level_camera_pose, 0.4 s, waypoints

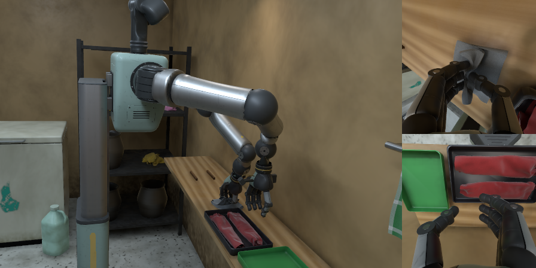R 250 546 1170, 0 100 0, -39 0 92, 39, tips 0 -29 145, 23 28 147, 0 27 147, -23 27 147. L 168 656 1493, -14 87 47, 43 48 -76, 3, tips 0 8 143, 23 -7 145, 0 -13 146, -23 -9 145. Base. Camera 691, 1 23 97, 100 -6 0
R562636542500600500461500592039t500500500i500500500m500500500r500500500 L542664623486587547543548424003t500500500i500500500m500500500r500500500 B500500500

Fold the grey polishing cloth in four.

Ri500499500 L542664623488591539543540419000t500498500i500499500m500504499r500501500
